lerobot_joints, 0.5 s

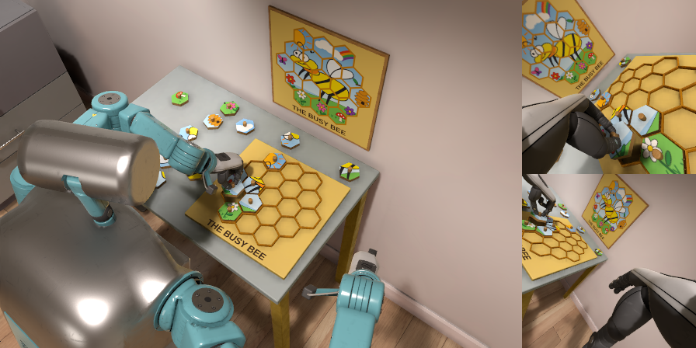R joints 76 119 -54 135 103 -51 7, 379 -404 192, 0 0 -100, 97 26 0, 96, tips 15 -12 123, 21 106 124, 4 106 125. L joints 90 26 -85 124 41 -93 85, 486 39 71, 0 -1 -100, -99 14 0, 1, tips 15 -35 124, 16 -57 125, 7 -44 63. Torso joints 168. Base. Camera -13 -525 1104, 44 40 -80, 62 -78 -5
{"right_j1.pos": 76.4, "right_j2.pos": 119.3, "right_j3.pos": -53.9, "right_j4.pos": 135.2, "right_j5.pos": 103.1, "right_j6.pos": -50.6, "right_j7.pos": 6.6, "right_grip.pos": 100, "right_thumb_x.pos": 15.0, "right_thumb_y.pos": -12.0, "right_thumb_z.pos": 123.1, "right_index_x.pos": 21.2, "right_index_y.pos": 105.6, "right_index_z.pos": 124.2, "right_middle_x.pos": 4.0, "right_middle_y.pos": 106.3, "right_middle_z.pos": 125.3, "left_j1.pos": 90.3, "left_j2.pos": 26.4, "left_j3.pos": -85.2, "left_j4.pos": 123.9, "left_j5.pos": 41.0, "left_j6.pos": -93.2, "left_j7.pos": 85.1, "left_grip.pos": 1, "left_thumb_x.pos": 15.3, "left_thumb_y.pos": -34.6, "left_thumb_z.pos": 123.9, "left_index_x.pos": 16.1, "left_index_y.pos": -56.5, "left_index_z.pos": 125.4, "left_middle_x.pos": 6.6, "left_middle_y.pos": -44.3, "left_middle_z.pos": 62.7, "t1.pos": 168.1, "forward.pos": 0.0, "left.pos": 0.0, "turn_left.pos": 0.0}

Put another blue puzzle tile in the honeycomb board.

{"right_j1.pos": 76.4, "right_j2.pos": 119.3, "right_j3.pos": -53.8, "right_j4.pos": 135.3, "right_j5.pos": 103.1, "right_j6.pos": -50.6, "right_j7.pos": 6.6, "right_grip.pos": 100, "right_thumb_x.pos": 15.0, "right_thumb_y.pos": -12.0, "right_thumb_z.pos": 123.1, "right_index_x.pos": 21.2, "right_index_y.pos": 105.6, "right_index_z.pos": 124.3, "right_middle_x.pos": 4.0, "right_middle_y.pos": 106.3, "right_middle_z.pos": 125.3, "left_j1.pos": 88.7, "left_j2.pos": 25.9, "left_j3.pos": -86.8, "left_j4.pos": 123.4, "left_j5.pos": 38.3, "left_j6.pos": -93.5, "left_j7.pos": 86.3, "left_grip.pos": 0, "left_thumb_x.pos": 16.3, "left_thumb_y.pos": -43.7, "left_thumb_z.pos": 121.1, "left_index_x.pos": 17.8, "left_index_y.pos": -47.3, "left_index_z.pos": 122.1, "left_middle_x.pos": 6.5, "left_middle_y.pos": -44.3, "left_middle_z.pos": 63.4, "t1.pos": 168.1, "forward.pos": -0.1, "left.pos": -0.1, "turn_left.pos": 0.0}
